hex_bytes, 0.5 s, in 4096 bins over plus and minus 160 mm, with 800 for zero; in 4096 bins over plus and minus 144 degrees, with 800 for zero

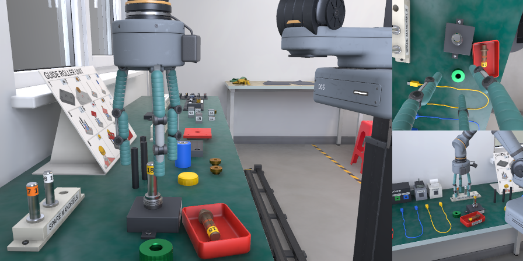R -66 153 508, 0 100 1, 65 -1 76, 70. Base. Camera 1082, 0 21 98, 100 0 0

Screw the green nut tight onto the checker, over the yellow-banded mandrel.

6C46F4BEC80380075D745800800800
